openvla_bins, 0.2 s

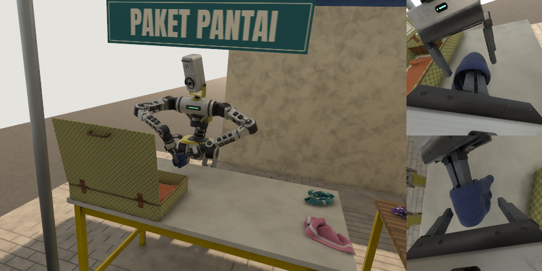R -171 151 1899, 40 88 26, 1 28 -96, 104. L -141 147 1908, -92 39 10, 20 22 95, 4. Base. Camera 808, 6 -96 -28

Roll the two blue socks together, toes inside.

132 136 132 126 128 128 220 128 128 128 128 128 128 0 128 128 128
